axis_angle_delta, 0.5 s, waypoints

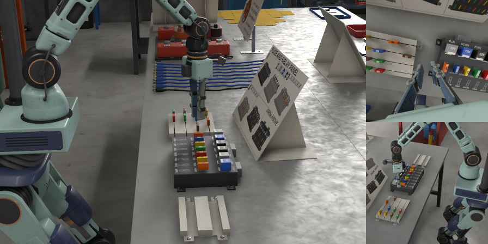R 484 164 912, 0 0 -100, 45 -89 0, 23. Base. Camera 387 -1618 1558, 2 93 -36, 100 -4 -3

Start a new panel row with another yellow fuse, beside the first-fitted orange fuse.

position: 0.3 13.1 -0.6; rotation: 0.01 0.01 1.00 34.9
